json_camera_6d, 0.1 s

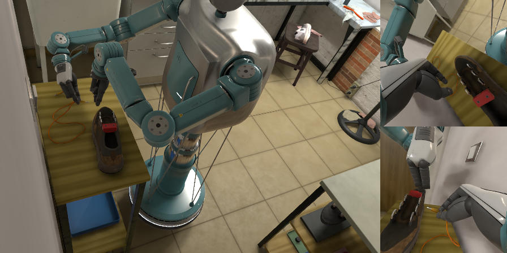R -411 -98 1113, 29 85 43, 5 44 -90, 0, tips 15 39 125, 16 56 126, 7 45 63. L -330 -93 1079, -27 89 37, 44 45 -77, 6, tips 16 -31 125, 16 -62 126, 7 -43 74. Base. Camera 1010, 23 -65 -73
{"right": {"position": [-0.411, -0.098, 1.113], "rotation": [0.957, -0.279, -0.082, 0.051, 0.438, -0.897], "gripper": 0.000, "thumb": [0.015, 0.039, 0.125], "index": [0.016, 0.056, 0.126], "middle": [0.007, 0.045, 0.063]}, "left": {"position": [-0.330, -0.093, 1.079], "rotation": [0.855, 0.043, 0.517, 0.445, 0.453, -0.772], "gripper": 0.006, "thumb": [0.016, -0.031, 0.125], "index": [0.016, -0.062, 0.126], "middle": [0.007, -0.043, 0.074]}, "base": [0.000, 0.000, 0.000]}

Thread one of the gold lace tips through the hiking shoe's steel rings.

{"right": {"position": [-0.399, -0.095, 1.121], "rotation": [0.931, -0.363, 0.038, 0.210, 0.447, -0.870], "gripper": 0.000, "thumb": [0.016, 0.052, 0.121], "index": [0.018, 0.043, 0.121], "middle": [0.007, 0.045, 0.063]}, "left": {"position": [-0.322, -0.088, 1.105], "rotation": [0.865, 0.080, 0.495, 0.411, 0.453, -0.791], "gripper": 0.006, "thumb": [0.016, -0.031, 0.125], "index": [0.015, -0.062, 0.126], "middle": [0.006, -0.043, 0.074]}, "base": [0.000, 0.000, 0.000]}
